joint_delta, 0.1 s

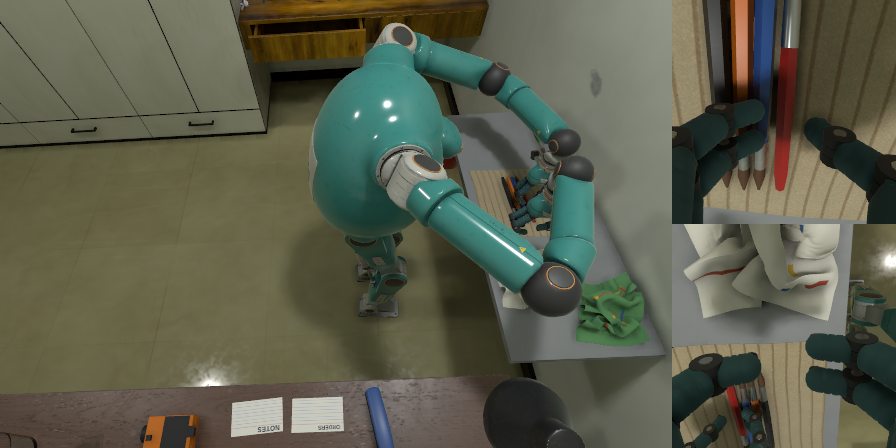R joints 77 76 -64 127 -87 87 68, 357 -234 961, -1 0 -100, -100 1 1, 26, tips 0 -23 129, 12 21 131, -12 21 130. L joints 78 16 -63 78 -111 93 77, 442 -61 861, -1 -2 -100, 100 5 -1, 26, tips 0 22 145, 12 -21 147, -12 -21 146. Torso joints 483. Base. Camera -124 -741 1840, -3 53 -85, 100 -2 -5

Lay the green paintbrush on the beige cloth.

R500500500500500500500501t500500499i500500500m500500500 L511508510512512515505501t500500500i500500500m500500500
